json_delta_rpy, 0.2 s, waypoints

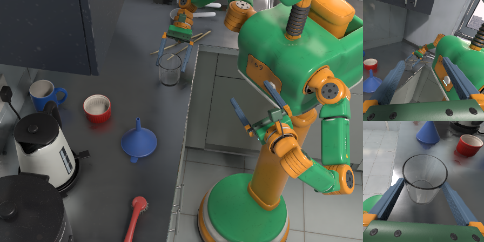R 173 -364 878, 69 50 -53, 60 -80 2, 80. L 265 76 1201, -32 -94 -14, -90 25 36, 80. Camera 889 555 2071, -40 -47 -79, -80 60 4

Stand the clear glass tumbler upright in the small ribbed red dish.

{"right": {"position": {"x": 12.9, "y": 9.7, "z": -2.2}, "rotation": {"roll": -0.1, "pitch": 0.1, "yaw": 0.0}}, "left": {"position": {"x": 0.2, "y": 0.2, "z": -0.1}, "rotation": {"roll": -0.1, "pitch": 0.0, "yaw": 0.0}}}
